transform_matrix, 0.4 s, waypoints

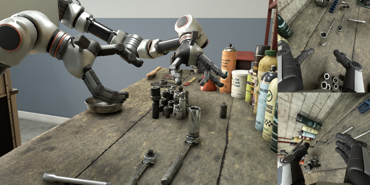R 630 -251 209, 82 33 -47, -15 -66 -73, 74, tips 0 -50 145, 23 41 146, 0 41 146, -23 41 146. L 719 35 155, 22 -71 -67, -95 -31 2, 54, tips 0 37 145, 23 -98 134, 0 -34 146, -23 -98 134. Base. Camera 882 -809 342, -36 90 -26, 93 37 0
right matrix: 0.558 -0.153 0.815 0.630 -0.670 -0.664 0.334 -0.251 0.490 -0.732 -0.473 0.209; gripper: 0.074; thumb: 0.000 -0.050 0.145; index: 0.023 0.041 0.146; middle: 0.000 0.041 0.146; ring: -0.023 0.041 0.146
left matrix: 0.221 -0.950 0.222 0.719 -0.630 -0.313 -0.711 0.035 0.745 0.017 -0.667 0.155; gripper: 0.054; thumb: 0.000 0.037 0.145; index: 0.023 -0.098 0.134; middle: 0.000 -0.034 0.146; ring: -0.023 -0.098 0.134
base: 0.000 0.000 0.000

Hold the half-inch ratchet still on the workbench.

right matrix: 0.468 -0.419 0.778 0.652 -0.817 -0.541 0.200 -0.226 0.337 -0.730 -0.595 0.187; gripper: 0.060; thumb: 0.000 -0.044 0.145; index: 0.023 0.033 0.146; middle: 0.000 0.033 0.146; ring: -0.023 0.033 0.146
left matrix: 0.202 -0.955 0.216 0.731 -0.650 -0.296 -0.699 0.005 0.732 0.001 -0.681 0.130; thumb: 0.000 0.036 0.145; index: 0.023 -0.099 0.132; middle: 0.000 -0.035 0.146; ring: -0.023 -0.099 0.132
